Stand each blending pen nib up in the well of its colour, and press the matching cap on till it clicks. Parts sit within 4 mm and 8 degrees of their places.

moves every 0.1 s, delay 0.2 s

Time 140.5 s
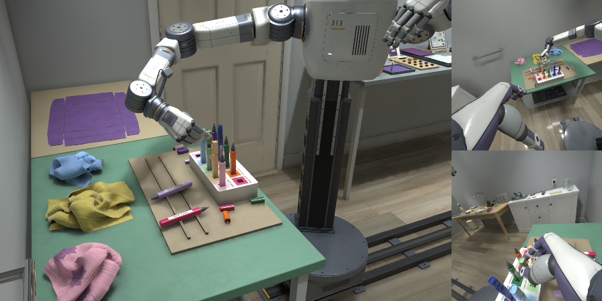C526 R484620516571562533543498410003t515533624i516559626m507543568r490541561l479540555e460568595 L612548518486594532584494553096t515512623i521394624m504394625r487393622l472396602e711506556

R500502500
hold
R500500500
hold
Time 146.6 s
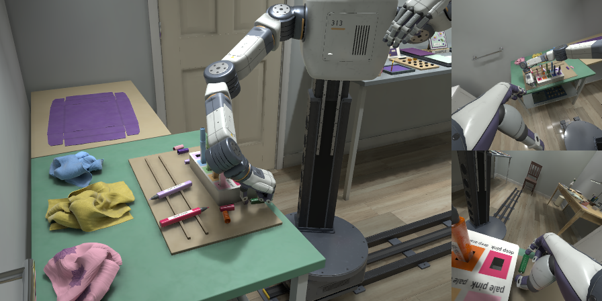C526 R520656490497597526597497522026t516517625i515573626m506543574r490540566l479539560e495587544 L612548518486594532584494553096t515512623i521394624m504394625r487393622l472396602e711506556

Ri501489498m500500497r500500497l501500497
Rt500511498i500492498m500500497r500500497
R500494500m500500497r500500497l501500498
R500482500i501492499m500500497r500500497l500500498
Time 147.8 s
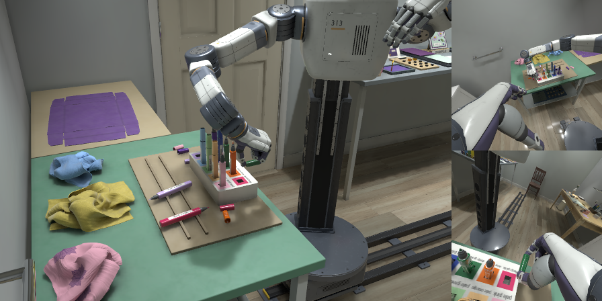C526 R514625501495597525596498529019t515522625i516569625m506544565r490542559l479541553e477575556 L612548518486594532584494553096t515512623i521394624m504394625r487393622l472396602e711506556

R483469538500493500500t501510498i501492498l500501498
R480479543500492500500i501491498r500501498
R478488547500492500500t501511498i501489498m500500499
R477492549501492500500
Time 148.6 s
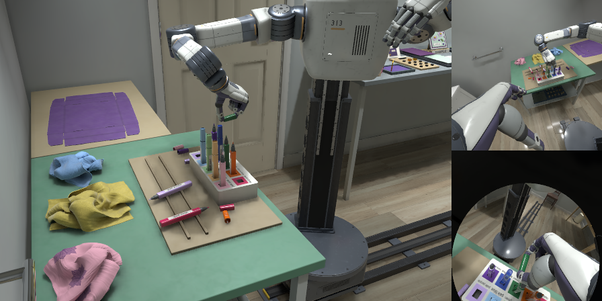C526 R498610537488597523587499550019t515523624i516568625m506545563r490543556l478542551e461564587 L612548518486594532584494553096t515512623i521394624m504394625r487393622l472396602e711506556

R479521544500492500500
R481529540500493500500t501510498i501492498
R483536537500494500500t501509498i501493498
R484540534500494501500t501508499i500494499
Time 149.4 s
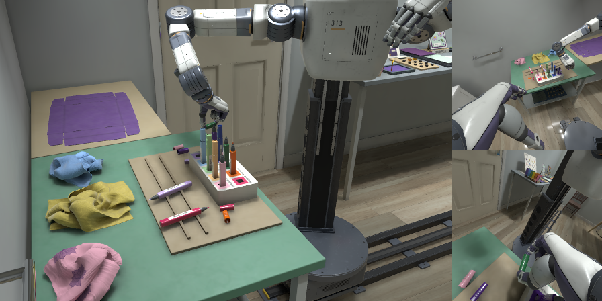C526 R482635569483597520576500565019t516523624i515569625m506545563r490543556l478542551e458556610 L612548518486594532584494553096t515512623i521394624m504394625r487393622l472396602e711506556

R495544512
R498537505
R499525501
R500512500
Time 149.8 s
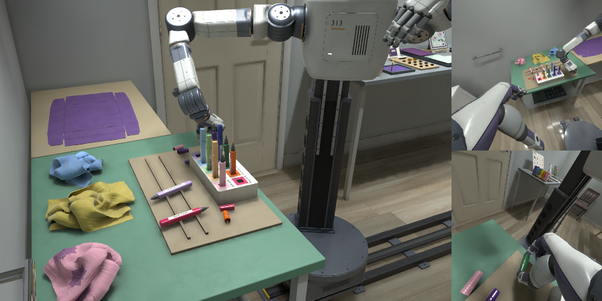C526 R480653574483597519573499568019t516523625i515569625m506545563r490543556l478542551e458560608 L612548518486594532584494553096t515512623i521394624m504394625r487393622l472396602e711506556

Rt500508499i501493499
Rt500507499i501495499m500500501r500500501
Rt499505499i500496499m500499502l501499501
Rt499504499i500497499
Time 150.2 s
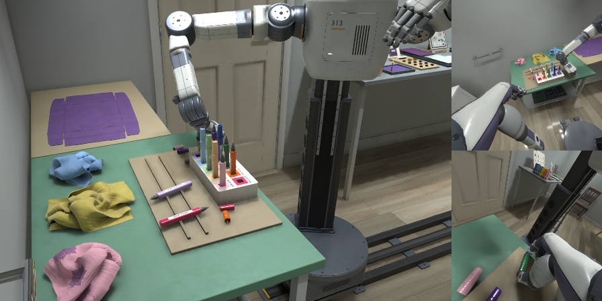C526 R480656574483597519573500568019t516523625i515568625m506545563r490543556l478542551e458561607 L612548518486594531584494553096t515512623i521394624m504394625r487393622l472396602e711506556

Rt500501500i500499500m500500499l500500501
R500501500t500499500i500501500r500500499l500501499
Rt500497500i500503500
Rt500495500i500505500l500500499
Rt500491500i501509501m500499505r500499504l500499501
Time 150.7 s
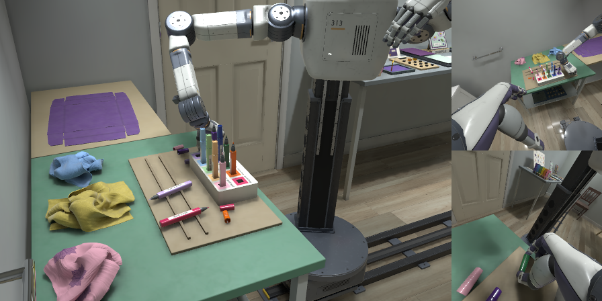C526 R480656574483597519573500568020t516522625i515570625m506545563r490543557l478542551e458561607 L612548518486594532584494553096t515512623i521394624m504394625r487393622l472396602e711506556

Rt499490500m500498507l501498505
Rt499491500i500504500m500499509r500497505l500498504
Rt499493500m500500506r500499505l501498504
Rm500501504r500499505l500499505
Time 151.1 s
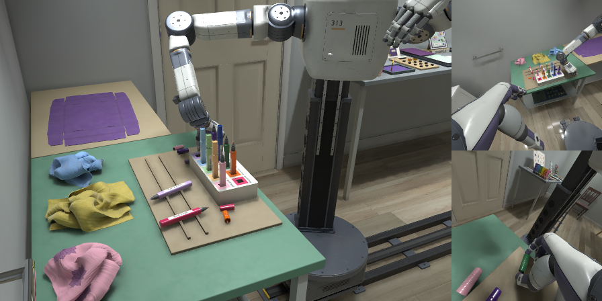C526 R480656575483597519573500568030t516515624i516579626m506543568r490541560l478540554e458561607 L612548518486594532584494553096t515512623i521394624m504394625r487393622l472396602e711506556

Rr500501503
Rt499498500r500500502
R499498500m500500501r500500501
R499491500t499500499
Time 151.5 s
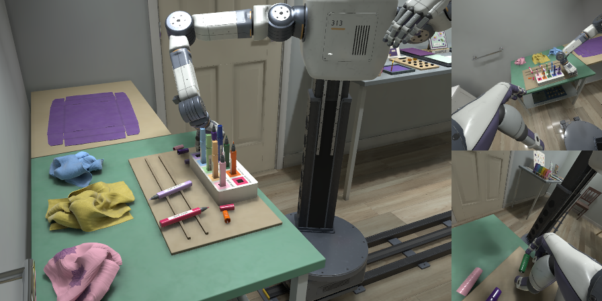C526 R480656574483597519573500568034t515512624i515579625m506544573r490540565l478539559e458561607 L612548518486594532584494553096t515512623i521394624m504394625r487393622l472396602e711506556

R500484500t500502500
R501487500t500503500
Rt500503500
R500499500t500502500
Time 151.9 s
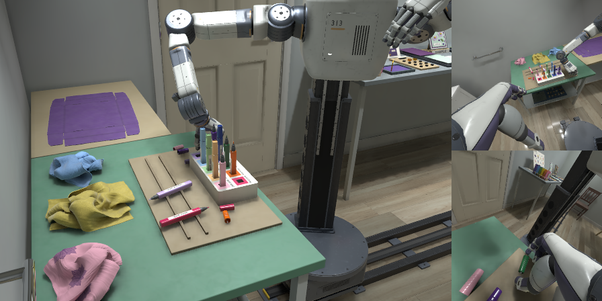C526 R480652574483597519573500568034t515512624i515579625m506544574r490540566l478539559e458559609 L612548518486594532584494553096t515512623i521394624m504394625r487393622l472396602e711506556

hold
hold
R500495499501504500500t500511500i500489500
R500489499503509500500t500504500i500496500l501500500
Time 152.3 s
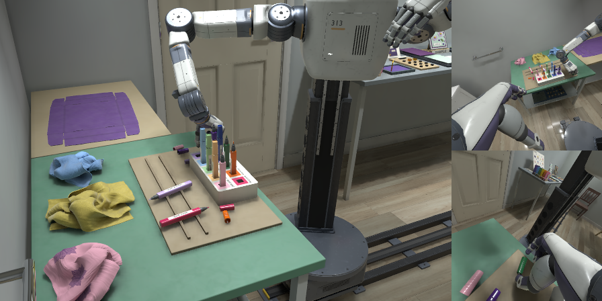C526 R480651574483597519573500568032t515515624i515579625m506544574r490540566l478539559e458559609 L612548518486594532584494553096t515512623i521394624m504394625r487393622l472396602e711506556

R499489499504515500500t500503500i500497500
R499493499505518500500t500503500i500496500
R498497498506519500500
R498500498506520500500t500504500
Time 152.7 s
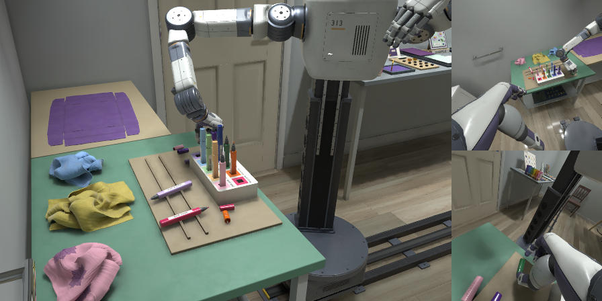C526 R480648574486596525583497556024t515520624i515574625m506544574r490540566l479539559e458558610 L612548518486594532584494553096t515512623i521394624m504394625r487393622l472396602e711506556

R498502498506520500500i500497500
R498502499506520500500t501506499i501493499m500500499r500500499l500500499
R499501499506520499500t500501500i500498500m500499500r500500501l500501500
R498501499506520499500i500501500m500500501l500500501
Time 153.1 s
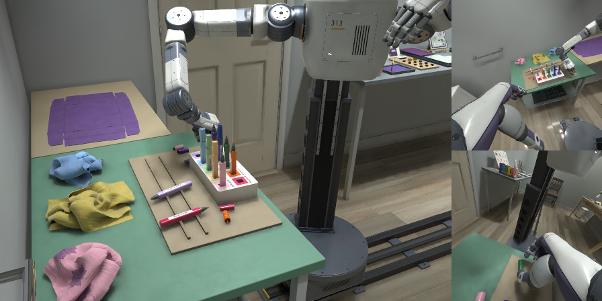C526 R479648574495593536595493531017t515524624i515568626m506544574r490540566l479539559e458558610 L612548518486594532584494553096t515512623i521394624m504394625r487393622l472396602e711506556

R498502499506519500500m500500501r500500501l500500501
R498502499506519500500
R498502500506520500500
R498502500506520500500
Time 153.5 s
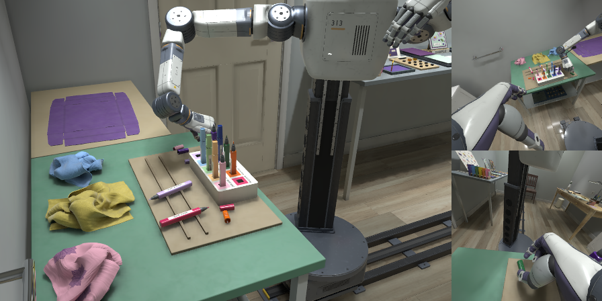C526 R479648574507589544600491503015t515525624i516568625m506544575r490540566l479539560e458558610 L612548518486594532584494553096t515512623i521394624m504394625r487393622l472396602e711506556

R498502500506519500500
R498501499505519500500
R498501500505520500500
R498502500506520500500
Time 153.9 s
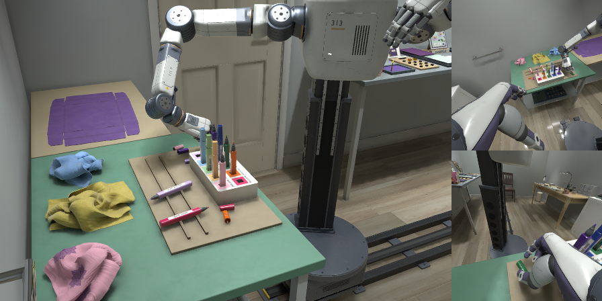C526 R479648574520585548596492474016t515525624i516568625m506544575r490540566l479539560e458557611 L612548518486594532584494553096t515512623i521394624m504394625r487393622l472396602e711506556

R498502500506519500500
R498502500506520499500
R498502500505520500500
R498502500505519500500e501496508 Le500500500
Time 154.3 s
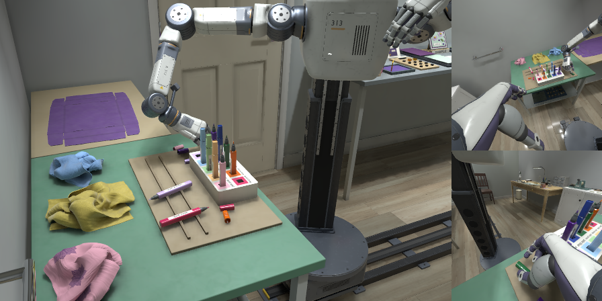C526 R478649574534581548585495448016t515525624i516568625m506544575r490540566l479539560e458555613 L612548518486594532584494553096t515512623i521394624m504394625r487393622l472396602e711506556

R499503500504515500500
R499504500503511500500
R499503501502506500500
hold
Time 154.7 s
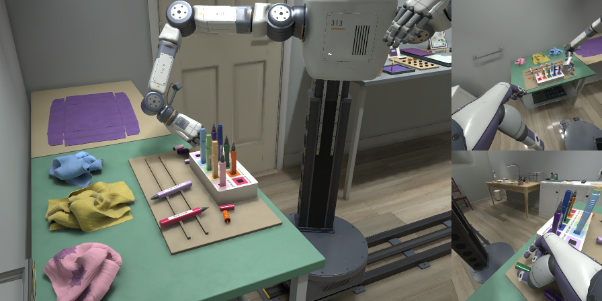C526 R478650573545578543570499428016t515525624i516568625m506544575r490540566l479539560e459553616 L612548518486594532584494553096t515512623i521394624m504394625r487393622l472396602e711506556

R500500500
hold
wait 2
R500508500500499499500t500505500i500495500
R501516500501499499500
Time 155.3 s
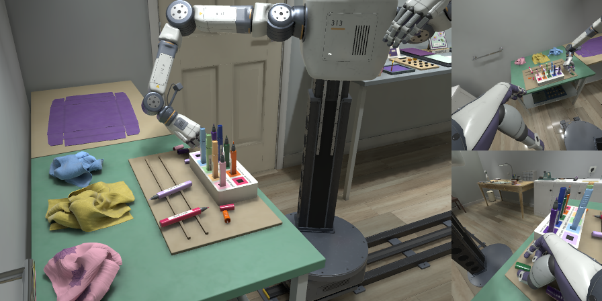C526 R478650574547578542567500426016t515525624i516568625m506544575r490540566l479539560e459553616 L612548518486594532584494553096t515512623i521394624m504394625r487393622l472396602e711506556

R501517500t500505500i500495500
R500512500t500504500i500495500
Rt500504500i500495500
Rt499504500i500495500
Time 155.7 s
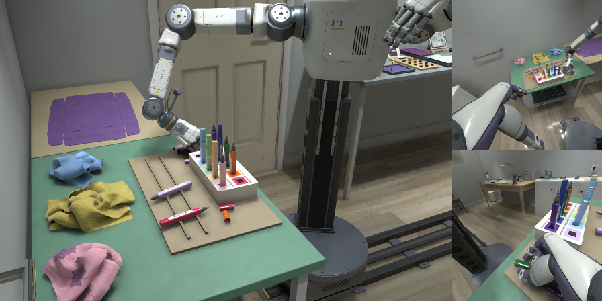C526 R478655574547577543568500426009t515529624i516563625m506543575r490540566l479539560e458557613 L612549518486594532584494553096t515512623i521394624m504394625r487393622l472396602e711506556

Rt499505500i500496500
Rt499501499i500498499
Rt500506498i501494498m500500498r500500498l500500499
R501499500i501494498m500500497r500500497l500500497
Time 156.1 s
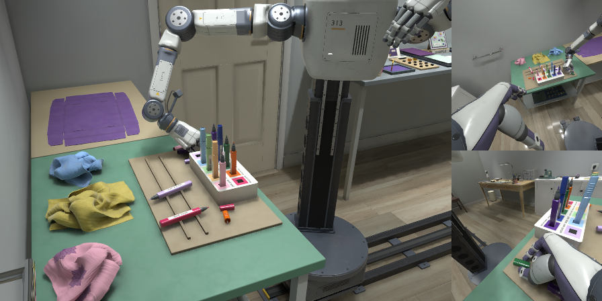C526 R478656574547577543568500426004t516532625i516559626m506543575r490540566l479539560e458557612 L612548518486594532584494553096t515512623i521394624m504394625r487393622l472396602e711506556

R501491498498499500500m500500497l501500497
R502481495495497501500i501496499m500500497r500500497
R504472491490495502500t500505499m500500497r500500497l500501498
R506468487487493502500m500500497
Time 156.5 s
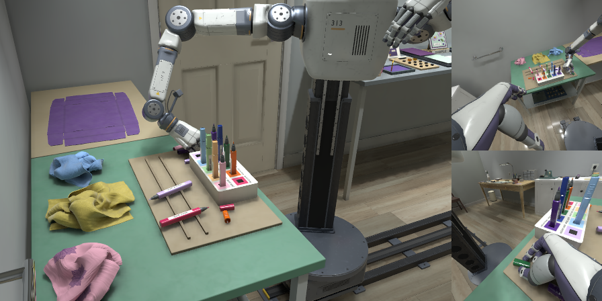C526 R478654573546578543568499427004t515532624i516558625m506544572r490540564l479539557e458555614 L612549518486594532584494553096t515512623i521394624m504394625r487393622l472396602e711506556

R507466485484491503500r500501498
R508467484483490503500l500500499
R508468484483490503500e504489517
R507468483483490503500
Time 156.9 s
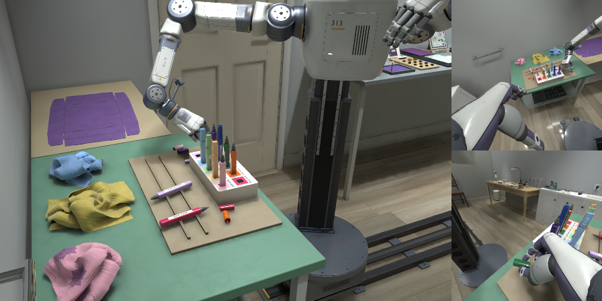C526 R481641567539587531576489436004t515532624i516558626m506544569r490541561l478540555e460547621 L612548518486594532584494553096t515512623i521394624m504394625r487393622l472396602e711506556

R507468484483490504500
R508470484483491503500
R508473484483491503500
R507476484483490503500
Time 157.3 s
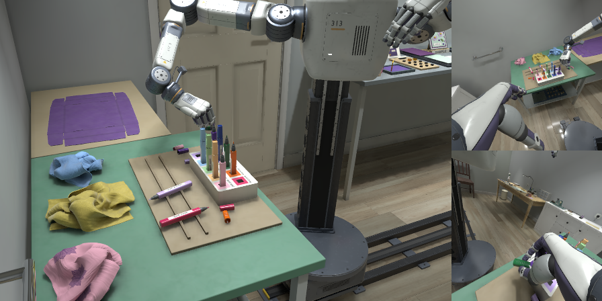C526 R483628560531594514585479452004t515532624i516558626m506544569r490541560l478540555e461544627 L612548518486594532584494553096t515512623i521394624m504394625r487393622l472396602e711506556

R507478484483490503500t502505499
R507480484483490503500
R507482484483491503500
R507484484483490503500
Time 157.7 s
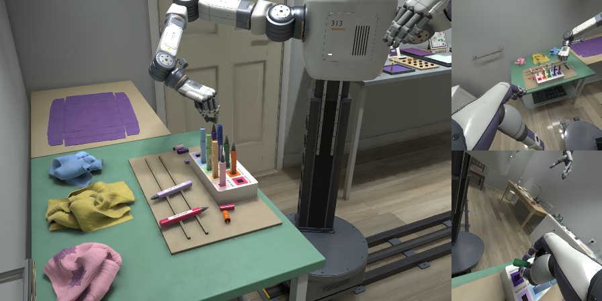C526 R486619553526596494592474470003t516532624i516558626m506544569r490541560l478540555e462543630 L612548518486594532584494553096t515512623i521394624m504394625r487393622l472396602e711506556

R507486484483490503500
R507489484483490504500
R507491484483491504500
R507492484483490503500
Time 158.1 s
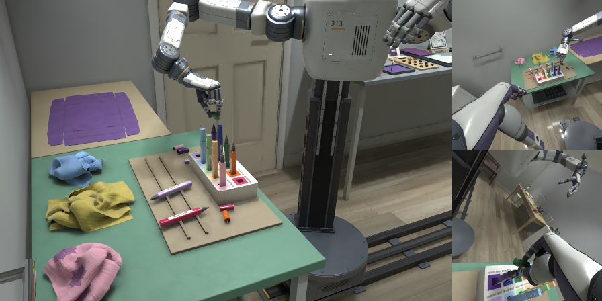C526 R489612545523594474596474490003t517532624i516558626m506544569r490541560l478540555e462544631 L612548518486594532584494553096t515512623i521394624m504394625r487393622l472396602e711506556

R506493484483490503500
R506494483483490503500e498508498
R507496484483491503500e498509496
R506499484483491504500
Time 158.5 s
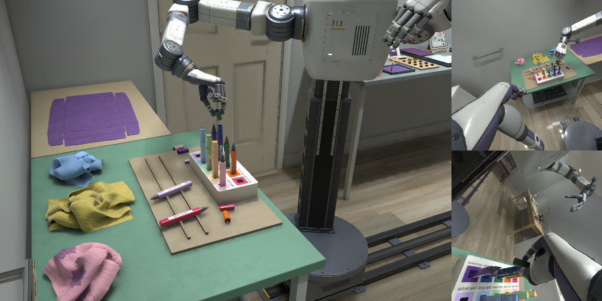C526 R492609538523586455597479510003t517532624i516558626m506544569r490541560l478540555e462546629 L612548518486594532584494553096t515512623i521394624m504394625r487393622l472396602e711506556

R506503484483490504500
R506507483483490504500
R506509483483490503500
R505510485485491503500
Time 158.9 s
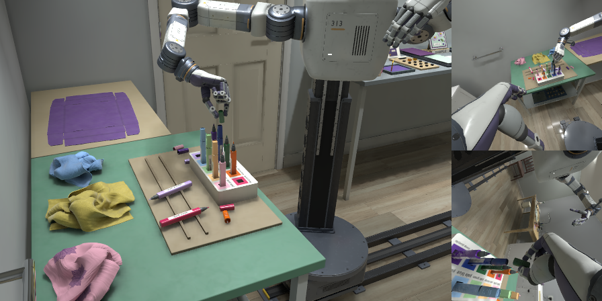C526 R495608530527575439595488527003t517532624i516558626m506544569r490541560l478540555e460549626 L612548518486594532584494553096t515512623i521394624m504394625r487393622l472396602e711506556

R504512489488493503500
R503513492492496502500
R502509496496498501500
hold
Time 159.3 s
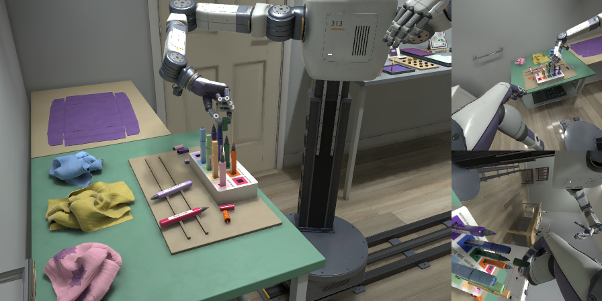C526 R497612524531563429592499539003t517532624i516558626m506544569r490541560l478540555e459552621 L612548518486594532584494553096t515512623i521394624m504394625r487393622l472396602e711506556

hold
hold
R501499502499499500500
R502500502499498500500
R502503502499498500500
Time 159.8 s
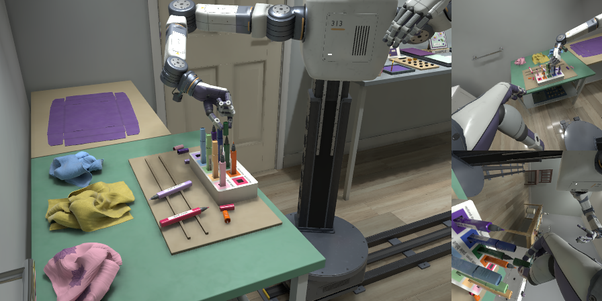C526 R497614524532562428591500540003t517532624i516558626m506544569r490541560l478540555e459552621 L612548518486594532584494553096t515512623i521394624m504394625r487393622l472396602e711506556

R501508500
R500513500
R500516500
R499515500
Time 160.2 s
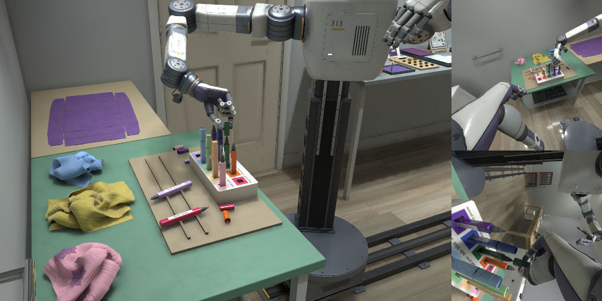C526 R498616524533561428591501542003t517532624i516558626m506544569r490541560l478540555e459552620 L612548518486594532584494553096t515512623i521394624m504394625r487393622l472396602e711506556

R500511500
hold
hold
R500500500
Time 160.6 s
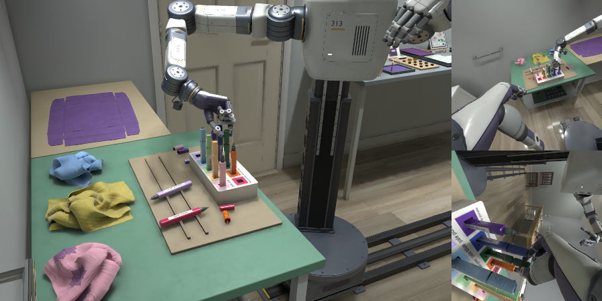C526 R498621524533561428591501542003t517532624i516558626m506544569r490541560l478540555e459553618 L612548518486594532584494553096t515512623i521394624m504394625r487393622l472396602e711506556

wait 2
Rt500502499i500498499
Rt500501500i500499500
Rt500498500i500502500
Rt500496500i500504500
Rt500491500i500510500m500500501r500500501l500500501
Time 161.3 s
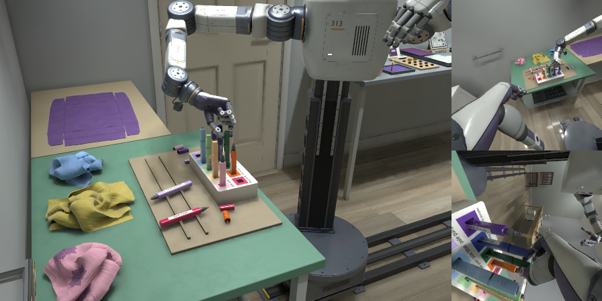C526 R498621524533561428591501542005t516532625i516559626m506544569r490541560l478540555e459553618 L612548518486594532584494553096t515512623i521394624m504394625r487393622l472396602e711506556

Rt499494500i499509500m500500502r500500502l500500502
Rt499497500i499506500m500499503
Rm500499503r500500502l500500502
Rm500500502r500500502
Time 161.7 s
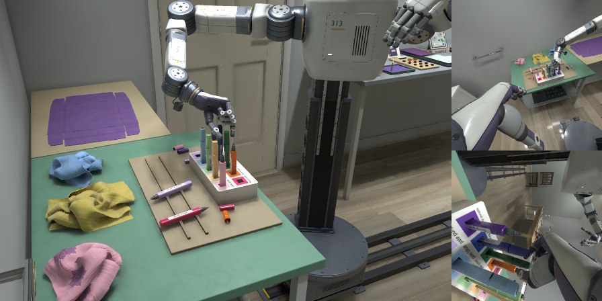C526 R498621524533561428591501542016t516525625i516568626m506544570r490541562l478540556e459553618 L612548518486594532584494553096t515512623i521394624m504394625r487393622l472396602e711506556

Rm500500502l500500502
Rr499500502
Ri500499500m500500502
R499495501500499500500r500500502
R498487502501498502500r500499501l501499501
R496482505502496505500
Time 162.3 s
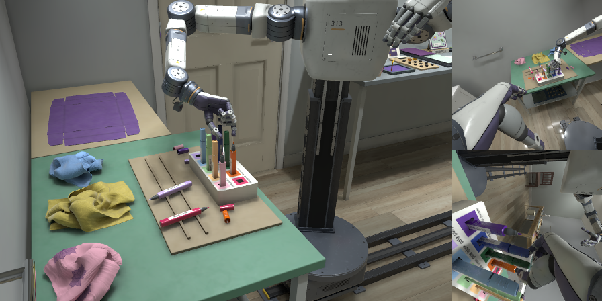C526 R498621524533561428591501543016t515525625i515569626m507543574r490541565l478540559e459553618 L612548518486594532584494553096t515512623i521394624m504394625r487393622l472396602e711506556

R493482508503492509500
R489485511504490512500
R488488512505488514500
R488491513505488515500
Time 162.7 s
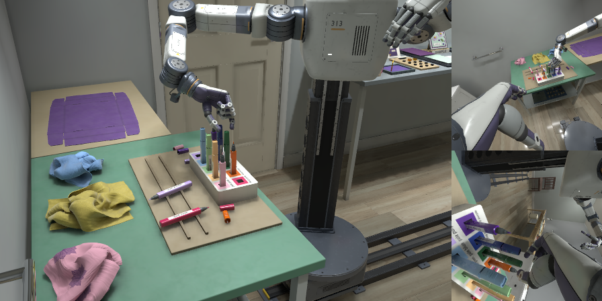C526 R496614527533566432586507550016t515525625i515568626m507543574r490540566l479539560e459552621 L612548518486594532584494553096t515512623i521394624m504394625r487393622l472396602e711506556

R488494513505488515500
R488497513505487515500
R489499513505487515500
R489501513505488514500
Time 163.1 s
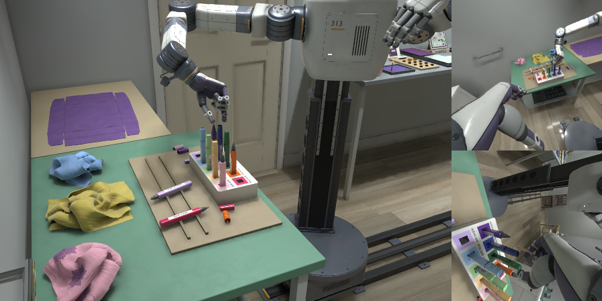C526 R490612533529577443574521565016t515525625i515568626m507543574r490540566l479539560e459551620 L612548518486594532584494553096t515512623i521394624m504394625r487393622l472396602e711506556

R489503514505488515500
R489505513505487515500
R489508513505487515500
R489511513505488515500
